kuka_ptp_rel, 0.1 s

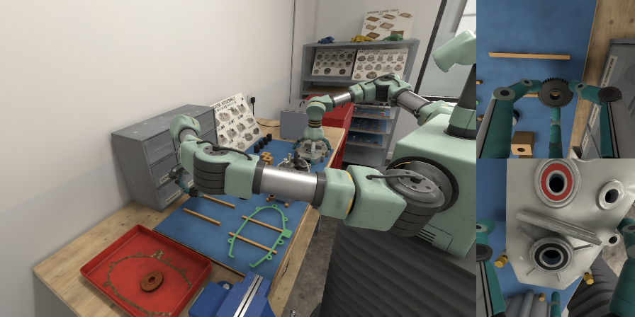R joints 106 35 -117 91 -103 87 19, 544 -213 37, 1 -2 -100, -99 -14 0, 142, tips 0 -99 136, 86 49 135, -85 49 136. L joints 100 45 -101 63 -117 109 37, 596 393 87, 0 0 -100, 58 81 -1, 49, tips 0 32 146, 28 -16 146, -28 -17 146. Torso joints 353. Base. Camera -47 655 567, 72 -51 -47, -60 -80 -6

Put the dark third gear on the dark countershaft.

L: PTP_REL {A1 1.02, A2 -0.38, A3 -0.13, A4 3.81, A5 0.54, A6 0.10, A7 -4.10}
L: GRIP(34.0)
